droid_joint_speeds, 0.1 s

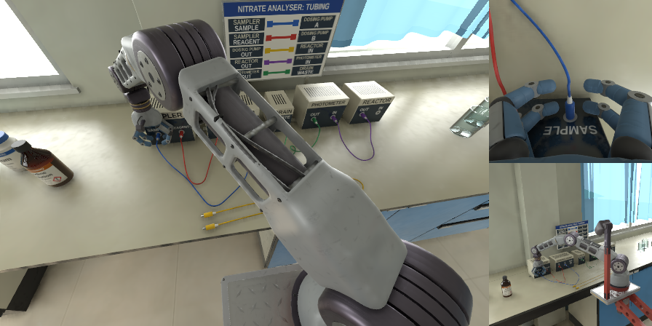R joints -36 61 55 1 66 -55, 893 433 43, -4 0 -100, 0 100 0, 37, tips 19 -27 131, 18 26 130, -18 26 131, -18 -26 130. Torso joints 370. Base. Head -9 49. Camera 303 178 538, 65 -10 -75, -15 -99 0

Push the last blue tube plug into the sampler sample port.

[0.00, 0.00, 0.00, 0.00, 0.00, 0.00, 0.72, 0.000, 0.000, 0.000, 0.000, 0.000, 0.000, 0.000, 0.000, 0.000, 0.000, 0.000, 0.000, 0.000, 0.000, 0.000, 0.00, 0.00, 0.00]
